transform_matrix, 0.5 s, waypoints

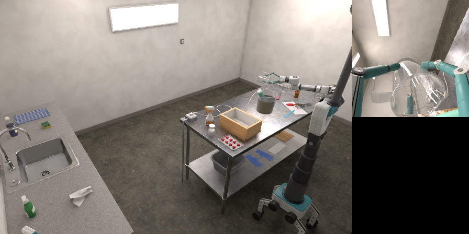R 753 -404 1264, 91 38 -15, -31 41 -86, 76, tips 0 -32 200, 31 16 200, -58 33 200. Base. Camera -440 1826 2236, 66 -54 -53, -64 -77 0
matrix: 0.265 -0.307 0.914 0.753 -0.830 0.410 0.378 -0.404 -0.491 -0.859 -0.147 1.264; gripper: 0.076; thumb: 0.000 -0.032 0.200; index: 0.031 0.016 0.200; middle: -0.058 0.033 0.200
base: 0.000 0.000 0.000

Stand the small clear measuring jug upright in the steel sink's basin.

matrix: 0.535 -0.629 0.564 0.730 -0.720 0.010 0.694 -0.318 -0.442 -0.777 -0.448 1.334; gripper: 0.061; thumb: 0.000 -0.018 0.197; index: 0.014 0.006 0.195; middle: -0.038 0.021 0.200
